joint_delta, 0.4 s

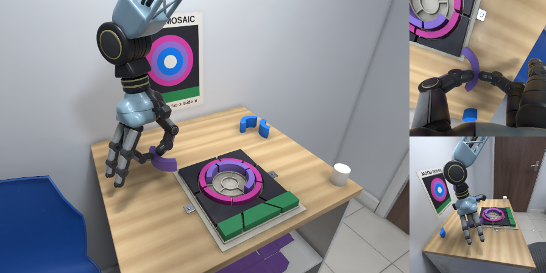R joints 8 52 36 99 -38 52 -70, 679 183 82, -15 -8 -99, -44 90 0, 8, tips 0 -20 158, 30 111 168, 0 11 160, -30 106 171. Torso joints 531. Base. Camera 161 209 470, 80 -25 -55, -30 -95 -1

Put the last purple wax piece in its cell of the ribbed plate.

R544469513573468478462492t500503499i500499501m500497498r500500500
